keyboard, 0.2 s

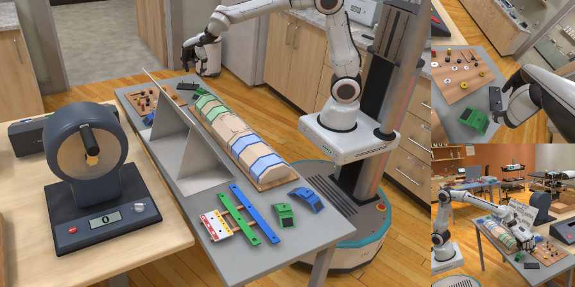R -85 718 1556, 0 100 0, -81 0 59, 39, tips 21 25 177, 21 109 178, 9 62 105, -14 57 94, -30 55 85. Base. Camera 825, 1 59 81, 100 -2 0

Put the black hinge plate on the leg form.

> a5 f7 w12 q7 z2 thumb 0 -1 0
